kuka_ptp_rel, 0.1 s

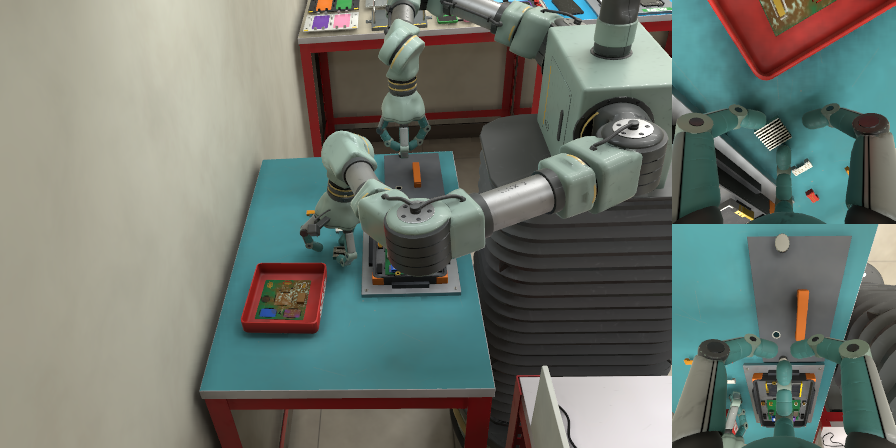R joints 108 34 -102 124 -107 96 88, 390 -122 95, 0 0 -100, -87 49 0, 17, tips 0 -16 133, 14 9 133, -14 9 132. L joints 86 29 -91 101 -136 101 41, 540 116 8, 20 0 -98, 98 0 20, 45, tips 0 30 133, 26 -15 133, -26 -15 132. Torso joints 254. Base. Camera 403 1055 825, 10 -78 -62, -99 -6 -9

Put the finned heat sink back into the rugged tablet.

R: GRIP(16.7)
L: GRIP(44.4)
